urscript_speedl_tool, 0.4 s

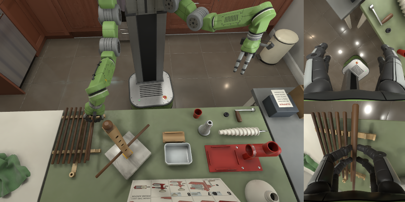R -332 778 352, -37 93 -5, 92 38 10, 7, tips 19 -10 147, 18 13 147, -18 11 147, -18 -12 146. L 485 644 607, 14 98 -14, -63 -2 -78, 126, tips 18 74 147, 18 -74 147, -18 -74 147, -18 74 147. Base. Camera 854, -2 86 50, 100 2 0

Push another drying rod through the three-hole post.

speedl(in_tool([0.012, -0.037, -0.080, 0.01, -0.25, -0.60]), a=5) # right
rq_move(255) # right
set_thumb([0.000, 0.000, 0.000]) # right
set_index([0.000, 0.000, 0.000]) # right
set_middle([0.000, 0.000, 0.000]) # right
set_ring([0.000, 0.000, 0.000]) # right
speedl(in_tool([0.000, 0.000, 0.000, 0.00, 0.00, 0.00]), a=5) # left
rq_move(0) # left
set_thumb([0.000, 0.000, 0.000]) # left
set_index([0.000, 0.000, 0.000]) # left
set_middle([0.000, 0.000, 0.000]) # left
set_ring([0.000, 0.000, 0.000]) # left
set_base([0.000, 0.000, 0.000])
